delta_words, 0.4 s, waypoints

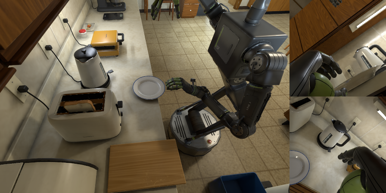R 102 263 714, 0 100 0, -99 0 -10, 96, tips 15 -12 123, 21 106 124, 4 106 125, -13 107 122, -28 104 102. L 147 612 597, -97 26 -3, 26 97 2, 31, tips 15 -24 124, 21 -70 125, 4 -70 125, -13 -71 122, -28 -73 109. Camera 636, 0 77 64, 100 -1 0

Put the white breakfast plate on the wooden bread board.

R left 1 away 1 tipaway 0 L left 25 down 11 near 1 ccw 2 tipleft 13 open 1t500500500i500500500m500499500l500500500
